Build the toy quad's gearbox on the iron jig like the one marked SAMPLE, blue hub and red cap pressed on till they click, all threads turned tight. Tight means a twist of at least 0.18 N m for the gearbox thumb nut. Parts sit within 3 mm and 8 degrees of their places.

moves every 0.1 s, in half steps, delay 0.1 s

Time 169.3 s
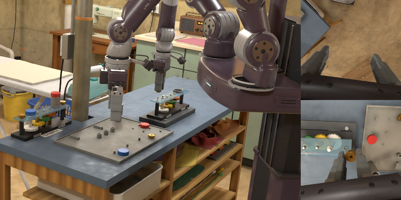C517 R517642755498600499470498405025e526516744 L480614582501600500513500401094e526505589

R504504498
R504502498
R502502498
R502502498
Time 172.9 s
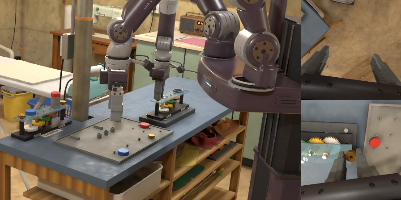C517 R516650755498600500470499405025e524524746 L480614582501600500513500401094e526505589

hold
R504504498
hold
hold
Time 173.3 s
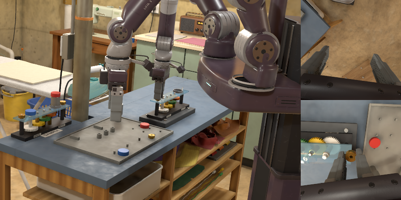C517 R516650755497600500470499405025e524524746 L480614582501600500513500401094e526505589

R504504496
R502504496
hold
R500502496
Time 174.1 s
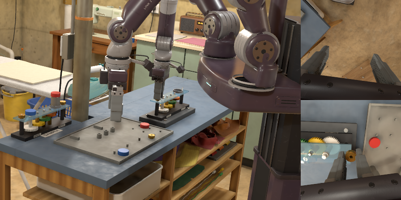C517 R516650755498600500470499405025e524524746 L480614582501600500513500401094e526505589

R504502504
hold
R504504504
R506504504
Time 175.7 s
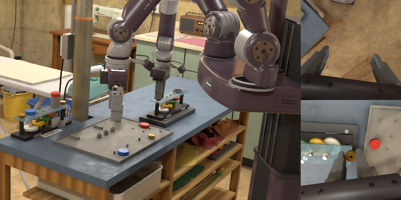C517 R517650754498600500471500404025e524524745 L480614582501600500513500401094e526505589

hold
R500504496
R498504496
R498502498
R498502500
R498502502
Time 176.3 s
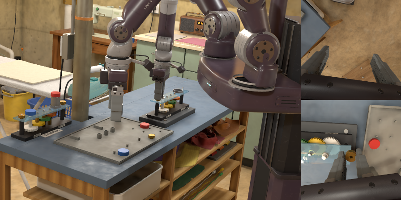C517 R517650754498600500471499404025e524524745 L480614582501600500513500401094e526505589

R498502504
hold
R500504504
R502502506
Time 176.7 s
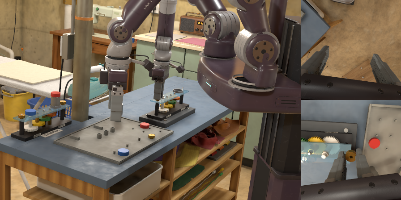C517 R516650755498600500471499404025e523524746 L480614582501600500513500401094e526505589

hold
R502502506
R503502508
R505504510
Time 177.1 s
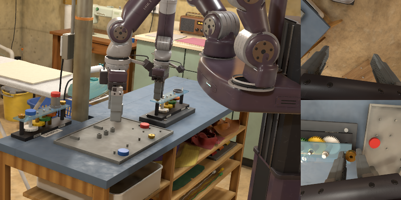C517 R516650755498600499471498404025e523524747 L480614582501600500513500401094e526505589

R505502510
hold
R503504508
R504504506
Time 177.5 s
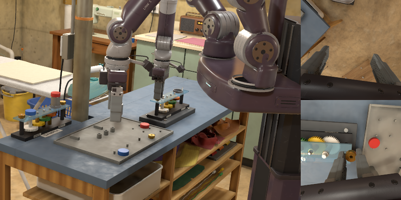C517 R516650755498600498472498404025e524524747 L480614582501600500513500401094e526505589

R502504502502498500500
R500504500
R498504498
R498504496
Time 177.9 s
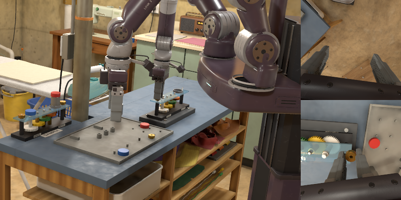C517 R516650755498600499473498404025e524524747 L480614582501600500513500401094e526505589

R498502496500498500500
R500502496
R502502496498500500500
R502504498
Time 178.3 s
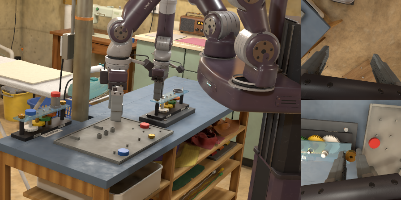C517 R516650755498600500473499404025e523524746 L480614582501600500513500401094e526505589

R504504500
R506502500
R508502501
hold
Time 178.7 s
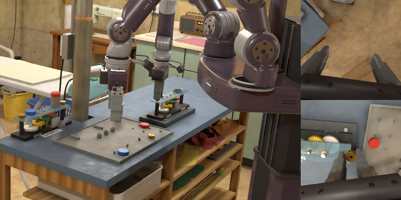C517 R516650755498600499473499404025e523524746 L480614582501600500513500401094e526505589

R508504499
hold
R506502494
hold
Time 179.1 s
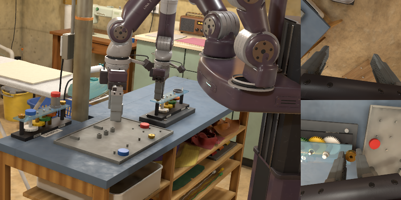C517 R517650755498600499473499404025e524524746 L480614582501600500513500401094e526505589

R504504494
R503504492
hold
R502502494
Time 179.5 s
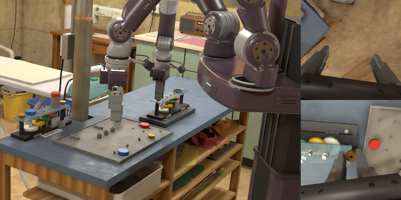C517 R517650754498600500473499404025e524524745 L480614582501600500513500401094e526505589

R503502492
R501502492
hold
R500504494
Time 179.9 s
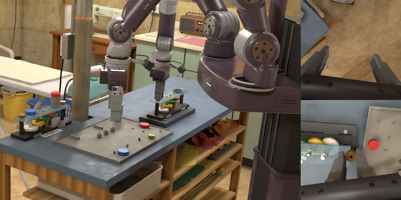C517 R517650753498600500473499404025e524524745 L480614582501600500513500401094e526505589

R498502496
hold
R498502498
R496504498
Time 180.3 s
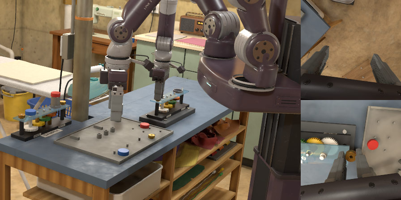C517 R517650753498600500473499404025e524524745 L480614582501600500513500401094e526505589

R496502500
R498502502
R498502502
R496502502
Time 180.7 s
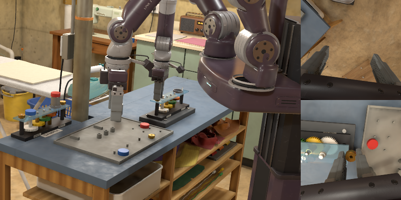C517 R516650753498600499473499404025e523524745 L480614582501600500513500401094e526505589

R498502504
hold
R498502504
R500502504
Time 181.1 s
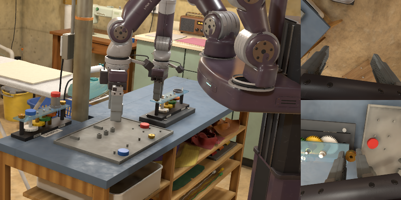C517 R515650753498600499473499404025e522524745 L480614582501600500513500401094e526505589

hold
R500502504
R502502506
R502502506
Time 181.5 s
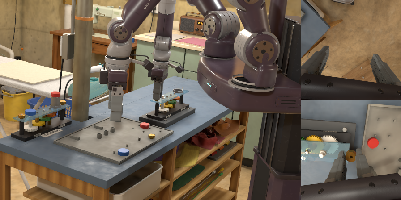C517 R515650754498600499473499404025e522524746 L480614582501600500513500401094e526505589

R502502504
R504502504
hold
R504502502
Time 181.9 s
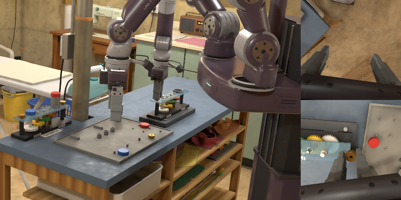C517 R515650755498600499473499404025e523524746 L480614582501600500513500401094e526505589

R506502502
hold
R506502500
R508502501
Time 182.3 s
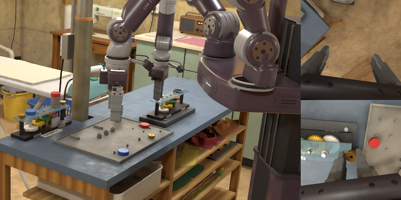C517 R516650755498600499473498404025e523524747 L480614582501600500513500401094e526505589

R508504499
R508502501
hold
R506504498
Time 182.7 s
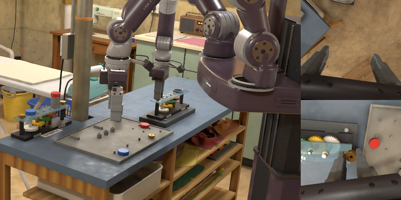C517 R517650755498600499473499404025e524524747 L480614582501600500513500401094e526505589

hold
hold
R506504496
R506502494
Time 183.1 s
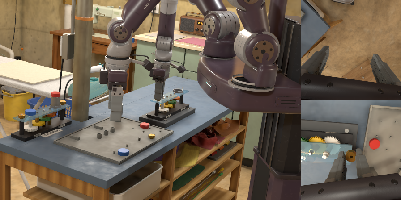C517 R517650755498600499473499404025e524524746 L480614582501600500513500401094e526505589

R505504492
hold
R503504492
R501502492
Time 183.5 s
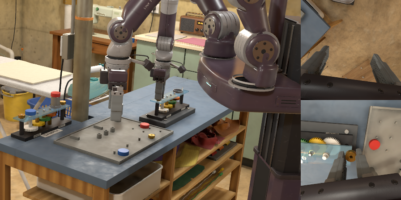C517 R517650754498600500473499404025e524524745 L480614582501600500513500401094e526505589

R499502492
R498502494
hold
R500504496
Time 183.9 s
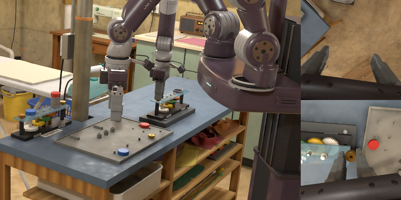C517 R517650753498600500473499404025e524524745 L480614582501600500513500401094e526505589

R498502498
hold
R498502496
R496502498
